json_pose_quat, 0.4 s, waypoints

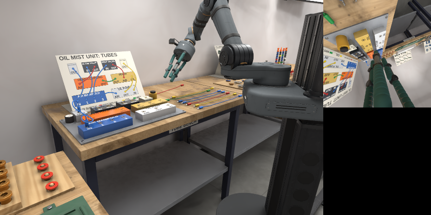R 503 -54 982, 29 68 -68, -96 20 -21, 28. Base. Camera 253 963 1184, 26 -91 -33, -96 -28 0
{"arm": {"position": [0.503, -0.054, 0.982], "rotation": [0.364, -0.609, 0.684, 0.172], "gripper": 0.028}, "base": [0.000, 0.000, 0.000]}

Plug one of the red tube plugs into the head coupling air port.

{"arm": {"position": [0.442, -0.111, 0.943], "rotation": [0.375, -0.428, 0.781, 0.257]}}
